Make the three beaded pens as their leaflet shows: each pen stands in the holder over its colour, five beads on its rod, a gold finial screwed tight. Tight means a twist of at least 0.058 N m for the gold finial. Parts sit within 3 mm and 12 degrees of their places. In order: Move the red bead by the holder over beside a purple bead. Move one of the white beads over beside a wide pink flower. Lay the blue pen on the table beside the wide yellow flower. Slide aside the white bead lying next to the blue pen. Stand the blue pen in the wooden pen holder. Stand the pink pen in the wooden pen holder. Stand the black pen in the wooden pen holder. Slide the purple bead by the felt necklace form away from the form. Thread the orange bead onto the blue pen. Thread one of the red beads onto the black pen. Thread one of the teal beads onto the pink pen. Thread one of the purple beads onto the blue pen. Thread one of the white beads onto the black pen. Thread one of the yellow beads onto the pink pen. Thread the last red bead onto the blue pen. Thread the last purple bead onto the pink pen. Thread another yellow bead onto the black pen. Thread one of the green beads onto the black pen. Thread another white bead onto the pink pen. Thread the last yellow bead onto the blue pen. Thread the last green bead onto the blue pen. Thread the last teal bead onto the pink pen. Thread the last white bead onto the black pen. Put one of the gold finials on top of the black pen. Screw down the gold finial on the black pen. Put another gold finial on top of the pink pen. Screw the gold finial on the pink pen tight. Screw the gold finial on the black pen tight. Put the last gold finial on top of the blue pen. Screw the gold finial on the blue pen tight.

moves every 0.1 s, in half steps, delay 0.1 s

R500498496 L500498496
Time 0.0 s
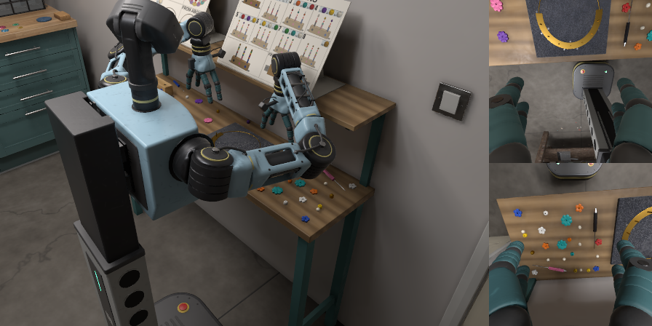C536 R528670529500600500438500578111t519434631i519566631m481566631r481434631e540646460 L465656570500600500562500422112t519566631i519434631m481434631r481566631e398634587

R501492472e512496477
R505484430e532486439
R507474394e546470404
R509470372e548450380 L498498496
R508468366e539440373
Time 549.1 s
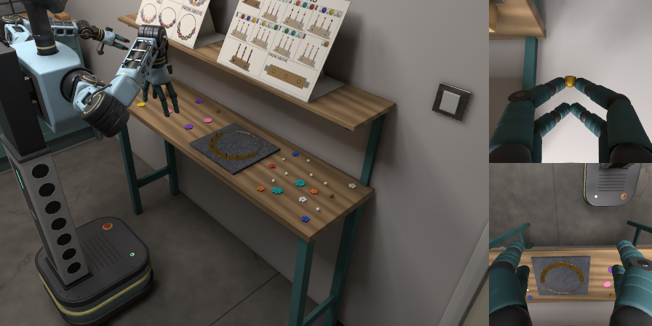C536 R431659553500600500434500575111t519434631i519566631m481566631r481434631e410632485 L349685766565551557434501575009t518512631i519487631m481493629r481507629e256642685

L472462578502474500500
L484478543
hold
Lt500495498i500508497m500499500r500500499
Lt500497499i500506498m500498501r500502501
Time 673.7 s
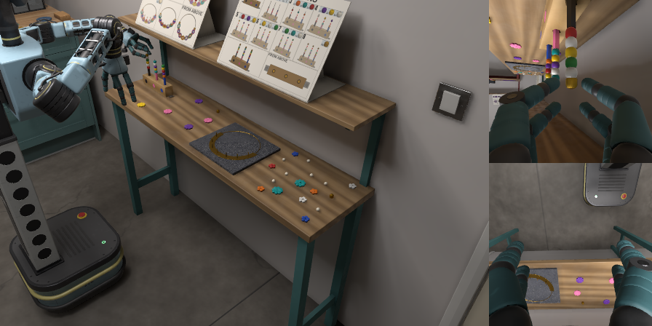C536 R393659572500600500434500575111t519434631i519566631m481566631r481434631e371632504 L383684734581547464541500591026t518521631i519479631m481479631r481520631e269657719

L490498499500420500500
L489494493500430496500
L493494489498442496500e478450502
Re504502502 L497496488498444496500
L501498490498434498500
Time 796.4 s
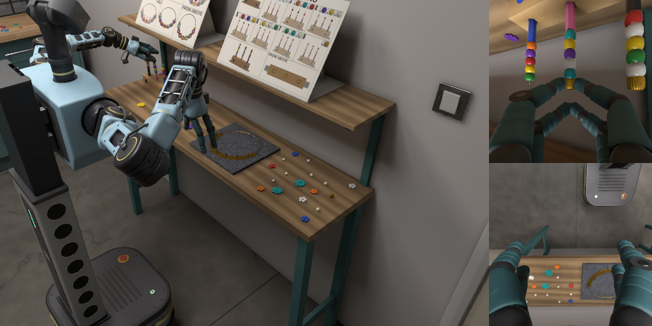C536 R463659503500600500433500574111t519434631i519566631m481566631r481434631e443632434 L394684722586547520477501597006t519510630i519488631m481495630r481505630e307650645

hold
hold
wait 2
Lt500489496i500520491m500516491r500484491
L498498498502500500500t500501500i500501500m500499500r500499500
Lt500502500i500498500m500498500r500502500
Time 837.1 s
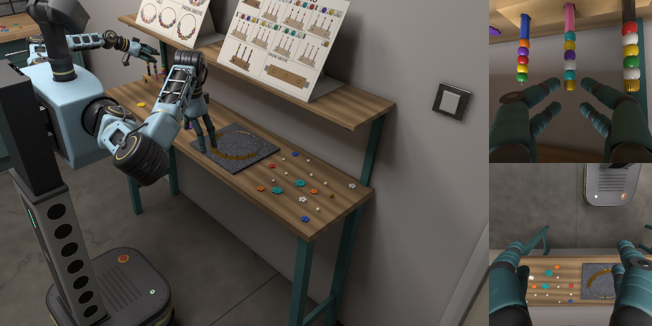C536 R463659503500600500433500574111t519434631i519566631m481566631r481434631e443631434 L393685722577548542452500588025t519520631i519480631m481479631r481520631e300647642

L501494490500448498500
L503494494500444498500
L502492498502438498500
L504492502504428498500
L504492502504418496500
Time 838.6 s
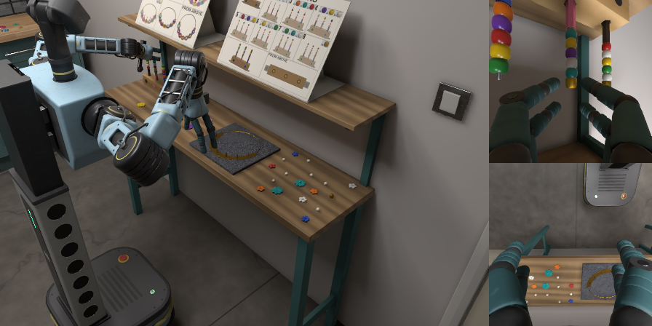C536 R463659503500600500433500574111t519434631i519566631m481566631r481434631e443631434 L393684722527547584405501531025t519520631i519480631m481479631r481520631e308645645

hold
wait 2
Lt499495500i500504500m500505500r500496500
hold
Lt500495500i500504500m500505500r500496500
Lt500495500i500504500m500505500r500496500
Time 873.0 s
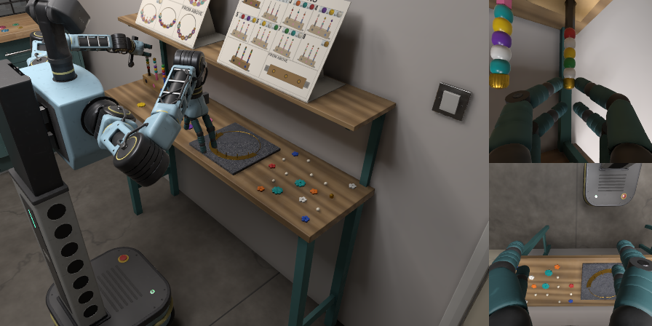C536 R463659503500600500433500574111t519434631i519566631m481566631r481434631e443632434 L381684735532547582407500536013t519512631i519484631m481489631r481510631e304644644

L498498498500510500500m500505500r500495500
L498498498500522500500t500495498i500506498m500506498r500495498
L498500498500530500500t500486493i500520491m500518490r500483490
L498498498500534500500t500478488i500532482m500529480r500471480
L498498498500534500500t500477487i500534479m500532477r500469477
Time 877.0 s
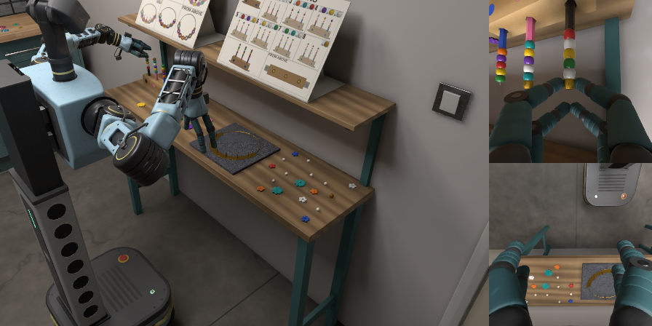C536 R463659503500600500433500574111t519434631i519566631m481566631r481434631e443632434 L382684734584547528469500595013t519512630i519483631m481492630r481508630e313649647

Lt500507501i500495501r500511501
Li500501501m500494501
hold
hold
Lm500499500
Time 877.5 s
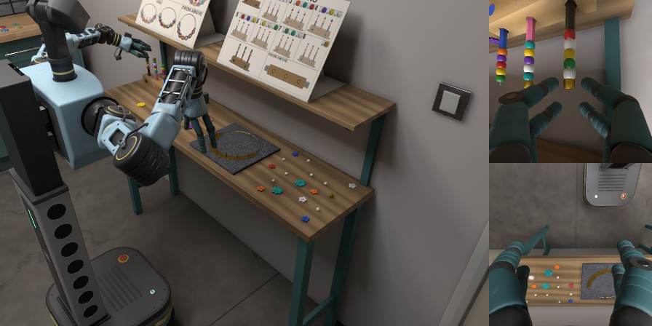C536 R463659503500600500433500574111t519434631i519566631m481566631r481434631e443632434 L382684734584547528469500595026t519521631i519479632m481480631r481520631e313649647

hold
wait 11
L498498496498472500500
L497498494498442500500
L495496489500430498500
L497492486502436496500
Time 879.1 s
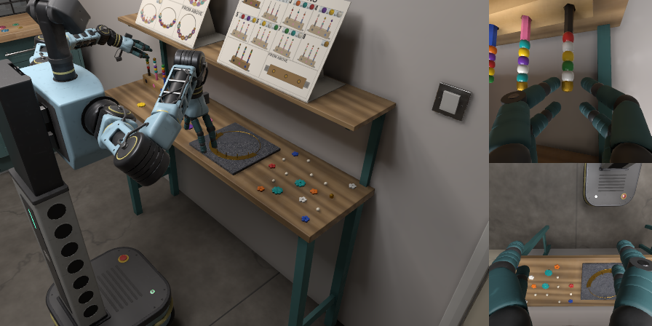C536 R463659503500600500433500574111t519434631i519566631m481566631r481434631e443632434 L381685735574549546447500585025t519520631i519480632m481479631r481520631e303647643

L503492488502448496500
L507494491502454496500
L507498495500450498500
L506496497502442498500
L504492502502430498500
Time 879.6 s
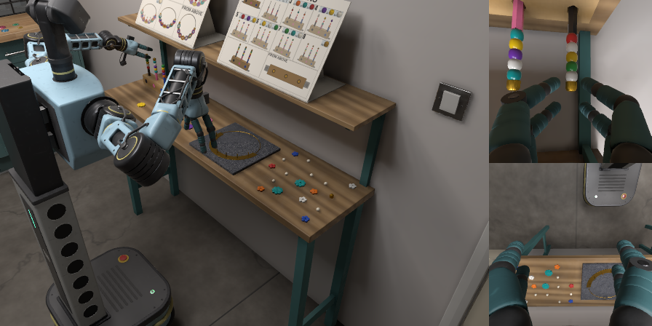C536 R463659503500600500433500574111t519434631i519566631m481566631r481434631e443632434 L382685734556549567423501563025t519520631i519480632m481479631r481520631e299645641

L502488504504438496500
hold
L498494502504480498500
hold
hold
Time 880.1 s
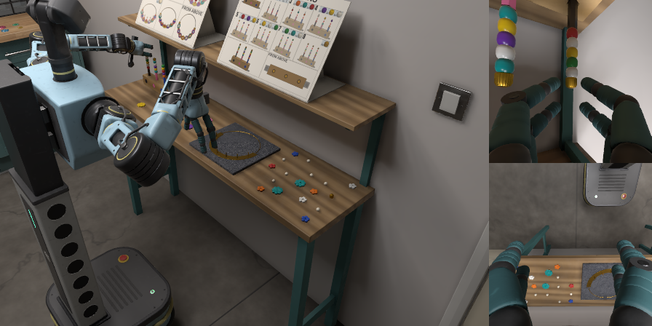C536 R463659503500600500433500574111t519434631i519566631m481566631r481434631e443632434 L382684734533547582407501537025t519520631i519480632m481479631r481520631e303645643

hold
L500498500
L500498500500498502500
L500498500
hold
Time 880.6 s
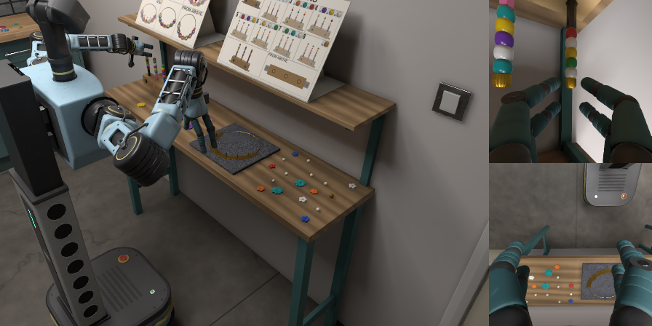C536 R463659503500600500433500574111t519434631i519566631m481566631r481434631e443632434 L382684735532547583407500536025t519520631i519480632m481479631r481520631e304645644

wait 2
Lt500495500i500506499m500505500r500495500
hold
Lt500495500i500506500m500505500r500495500
Lt500495500i500505500m500505500r500495500
Lt500495500i500505500m500505500r500495500
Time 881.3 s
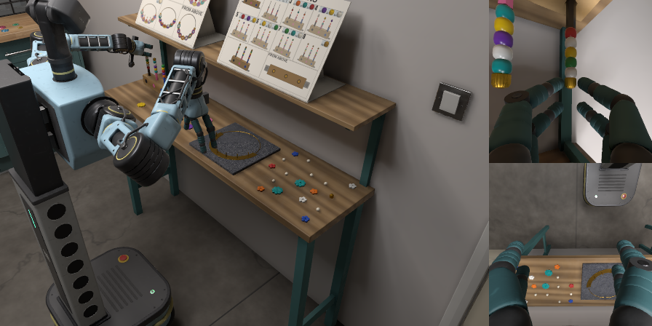C536 R463659503500600500433500574111t519434631i519566631m481566631r481434631e443632434 L382684735531547583406500535014t519515631i519485631m481484631r481516631e304645644

Lt500495500i500505500m500505500r500495500
Lt499500500i500501500m500505500r500495500
Lm500505500r500495500
Lt500501499m500505500r500495500
Lm500505500r500495500
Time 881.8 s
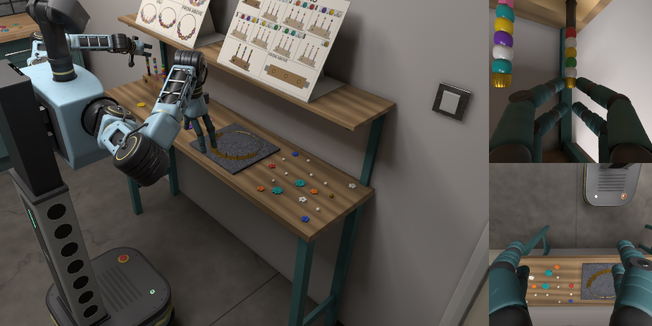C536 R463659503500600500433500574111t519434631i519566631m481566631r481434631e443632434 L382684735531547583406500535011t518514632i519486632m481490631r481509631e304645644

L498500500500506500500t500493498i500509496m500506497r500494497
L498500500498518500500t500484493i500523489m500518489r500482489
L498500500500526500500t500477489i500533480m500529480r500471480
L496498500500532500500t500477487i500535477m500531478r500470478
L496498498500534500500t500478488i500535477m500530478
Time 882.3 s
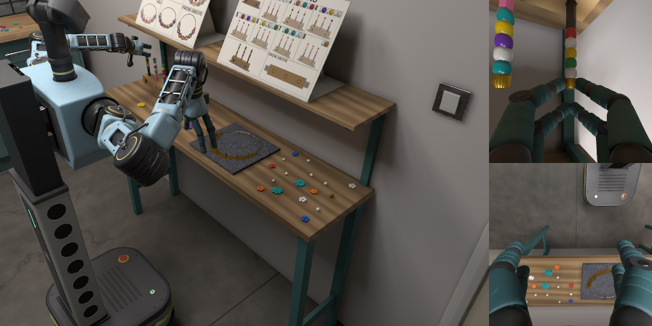C536 R463659503500600500433500574111t519434631i519566631m481566631r481434631e443632434 L382684735539547579410500544007t519511630i519488631m481495630r481505630e302645643

L496498498500536500500
L496498498500536500500
L498498498500536500500
L496498500500534500500
L496498500500534498500
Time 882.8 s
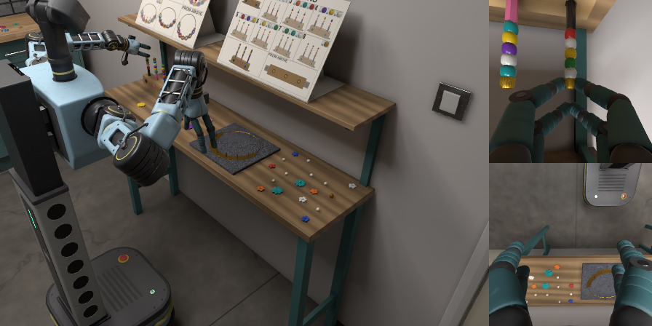C536 R463659503500600500433500574111t519434631i519566631m481566631r481434631e443632434 L382684735555548568422500563007t519511630i519488631m481495630r481505630e300645642

L496498500500534498500
L496498500500534498500
L498498498500536500500
L498498498502536500500
L498498498502536500500
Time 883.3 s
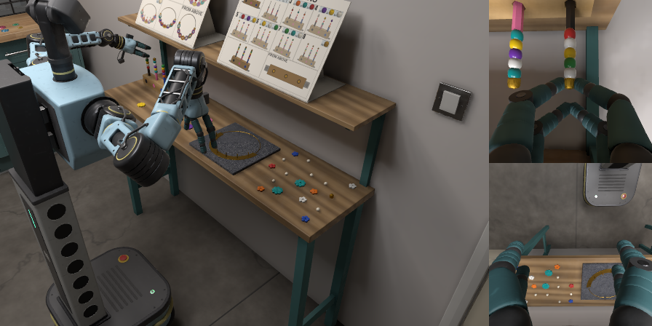C536 R463659503500600500433500574111t519434631i519566631m481566631r481434631e443632434 L382684735570548553439500579007t519510630i519488631m481495630r481505630e301646643

L498498498500536498500
L498498498500536498500
L498498498500536498500t500480490i500536476
L498498498500530500500
L498498496500520500500
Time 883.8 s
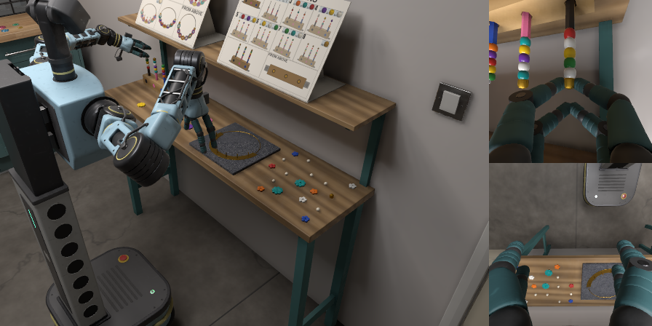C536 R463659503500600500433500574111t519434631i519566631m481566631r481434631e443632434 L382684735581547535460500592007t519510630i519487631m481495630r481505630e308649645

hold
Li501537475
hold
hold
hold
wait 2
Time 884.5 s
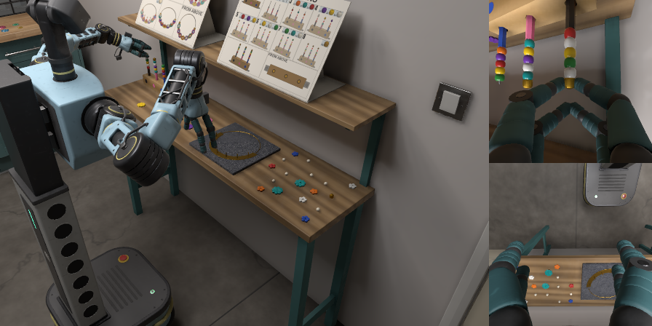C536 R463659503500600500433500574111t519434631i519566631m481566631r481434631e443632434 L382684735584547528469500595007t519510630i519488631m481495630r481505630e313649647

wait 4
Lt499480490i501537475
Li501537474
Li501537474
Lt500488495i501524487m500519489r500481489
Lt500498499i500504498m500503498r500497498
Lt500502500i500498500m500498500r500502500
Lt500503500i500496500m500496500r500504500
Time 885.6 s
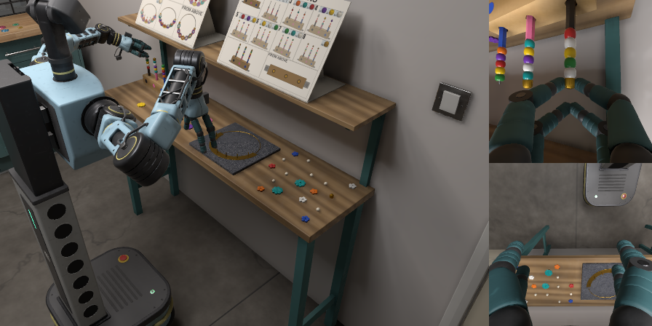C536 R463659503500600500433500574111t519434631i519566631m481566631r481434631e443632434 L382684735584547528468500595009t519512630i519487632m481494630r481506630e313649647

Lt500508500i500493499m500489500r500511500
Lt500510500i500492499m500488500r500512500
Lt500507501i500495500m500490501r500510501
Lt500502501i500498500m500494501r500506501
hold
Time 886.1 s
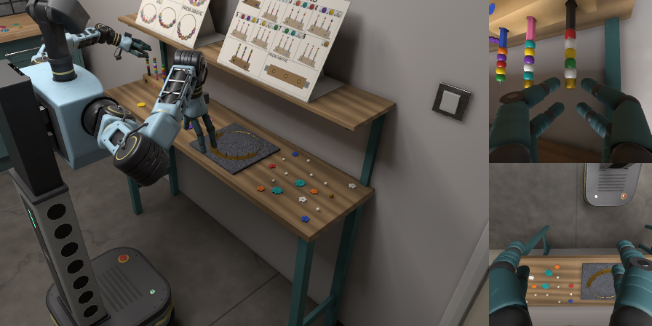C536 R463659503500600500433500574111t519434631i519566631m481566631r481434631e443632434 L382684734584547527469500595027t518521630i519479631m481483630r481517630e313649647

hold
Lm500499500r500501500
Lr500501500
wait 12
L477496490
L456492481t500501500i500499500m500499500r500501500
L451490467500504500500
L465490452500508500500r500501500
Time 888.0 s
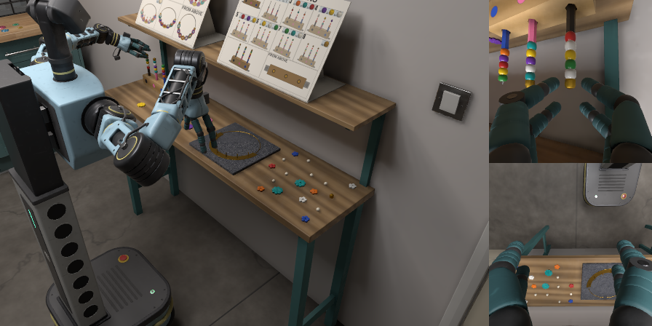C536 R463659503499600500433500574111t519434631i519566631m481566631r481434631e443632434 L378684733584547528468500595027t518521631i519478631m481479631r481521631e307649645

L499494436500512504500m500499500r500501500
L532496419499516506500
L558500407499520508500
L573506399497524510500
L579514397497526510500
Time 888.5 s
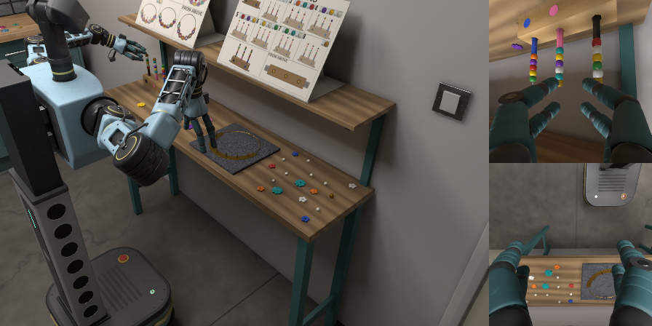C536 R463659503500600500433500574111t519434631i519566631m481566631r481434631e443632434 L380683721584550521476500597028t518522631i519478631m481478631r481522631e299648641

L581522398497526510500
L583530400499526510500
L583536400499524510500
L583540400499524510500e523498514
L580542402499524508500e528496517
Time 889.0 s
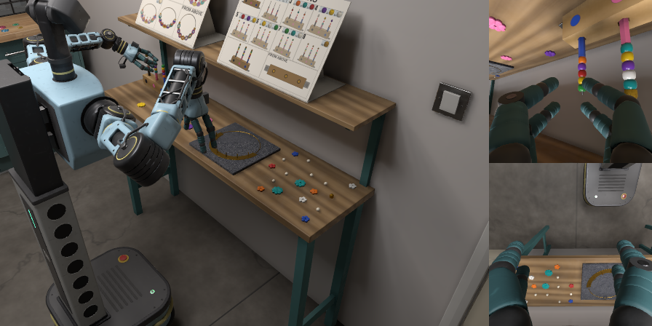C536 R463659503500600500433500574111t519434631i519566631m481566631r481434631e443631434 L398689698582557505494500600028t518522631i519478631m481478631r481522631e300648642

L580540402499526508500
L580540402499526510500
L580540402501524510500
L580542402501524510500
L580542402501524510500
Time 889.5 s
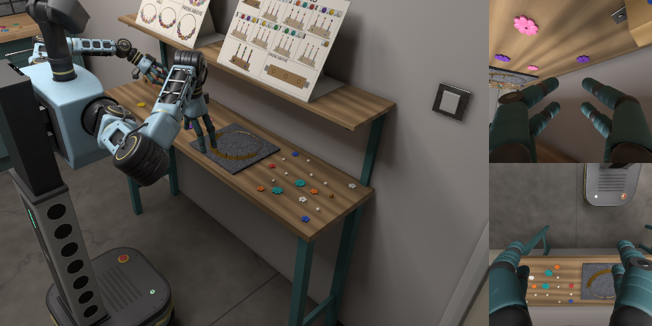C536 R463659503500600500433500574111t519434631i519566631m481566631r481434631e443631434 L413697680578562492510500599028t518522631i519478631m481478631r481522631e306648645

L580542402501524510500
L580542402503524510500e575500518
L576540405503522508500e575500514
L555526433e559496510
L528512463502508502500e532502503
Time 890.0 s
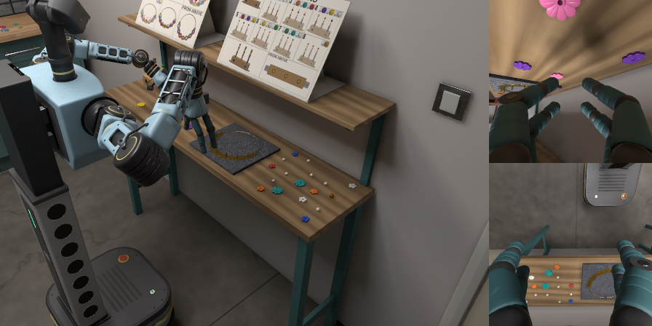C536 R463659503500600500433500574111t519434631i519566631m481566631r481434631e443632434 L430706659571567480527500596028t518522631i519478631m481478631r481522631e320649648

Le510502501
L498500496500502500500
hold
hold
hold
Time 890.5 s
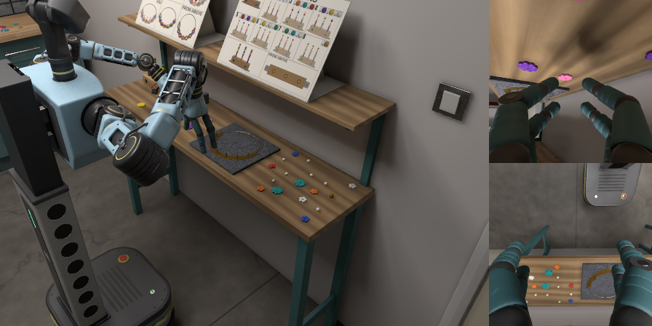C536 R463659503500600500433500574111t519434631i519566631m481566631r481434631e442631434 L434708655570568478530500595028t518522631i519478631m481478631r481522631e324649649

hold
hold
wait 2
B500499500
B500495500
B501489500
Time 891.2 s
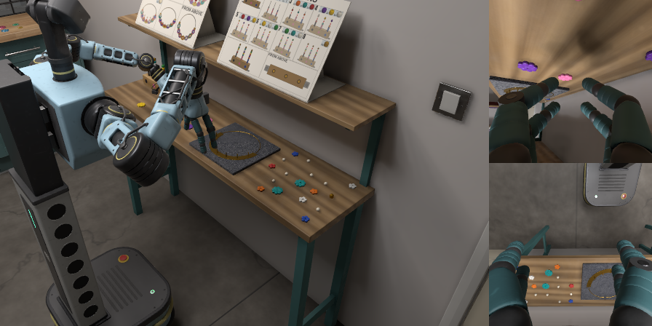C536 R463659503500600500433500574111t519434631i519566631m481566631r481434631e443631434 L434708655570568478530500595028t518522631i519478631m481478631r481522631e325649648

B501483499
L502498496 B501478499
B501473499
B502467499
B502462499
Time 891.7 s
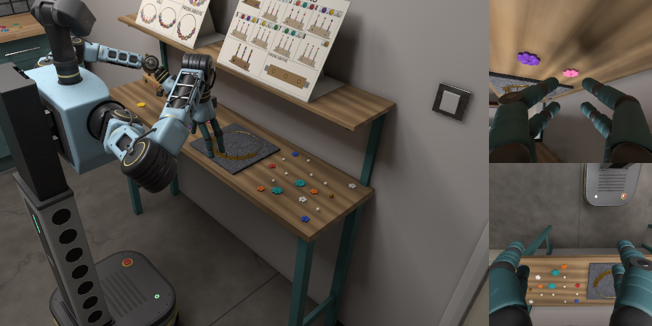C536 R471659495500600500433500574111t519434631i519566631m481566631r481434631e452631424 L442708647570568477531500595028t518522631i519478631m481478631r481522631e334649639

B502457499
B502453498
B502449498
B502445498
B503441498
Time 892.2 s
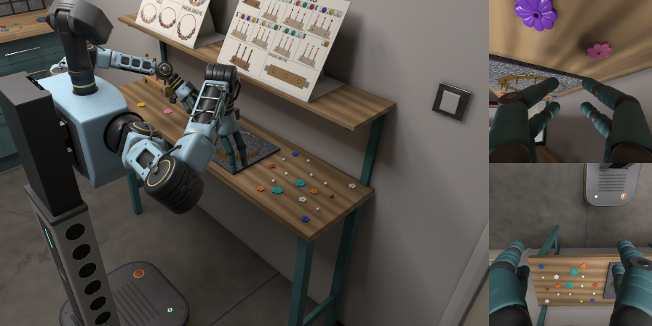C536 R487659478500600500433500575111t519434631i519566631m481566631r481434631e465631410 L458708631570568477531500595028t518522631i519478631m481478631r481522631e349649626

B503438498
B503436498
B503433498
B503431498
B503430498
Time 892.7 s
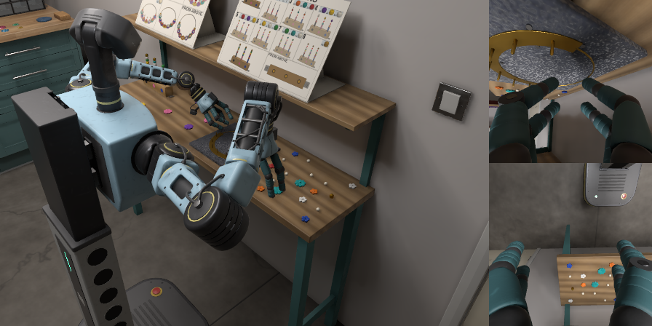C536 R510659454500600500434500575111t519434631i519566631m481566631r481434631e488631385 L483708606569568477532500595028t518522631i519478631m481478631r481522631e373649602

B503429497
B503428497
B504428498
B504429498
B503429498
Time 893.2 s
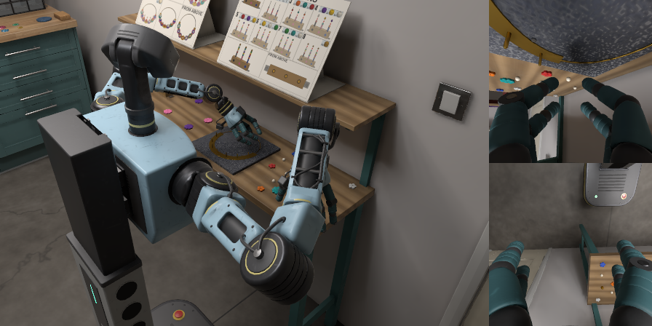C536 R537659425500600500435500576111t519434631i519566631m481566631r481434631e514631357 L511708578569568476533500594028t518522631i519478631m481478631r481522631e401649575

B503431498
B503433498
B503435497
B503437498
B503440498
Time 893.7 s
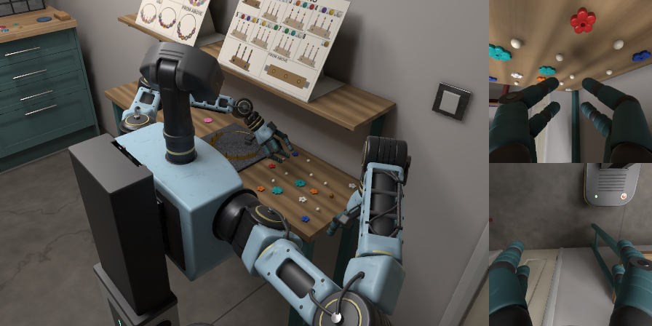C536 R564659395500600500435500576111t519434631i519566631m481566631r481434631e543631325 L540708548569568475534500594028t518522631i519478631m481478631r481522631e432649543

B502444498
B502448498
B502452499
B502456499
B502461499
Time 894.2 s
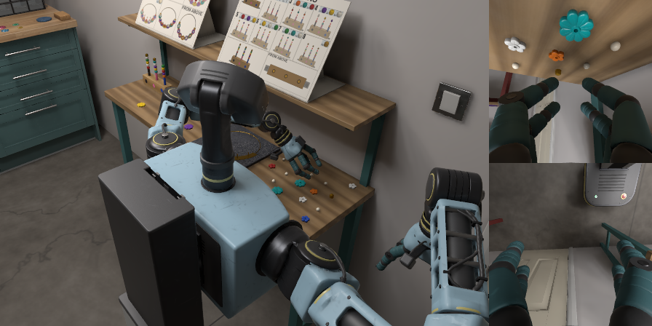C536 R583659373499600500436499577111t519434631i519566631m481566631r481434631e561631304 L560708526569568475534500594028t518522631i519478631m481478631r481522631e452649523

B502466499
B502471499
B501477499
B501482499
B501488500
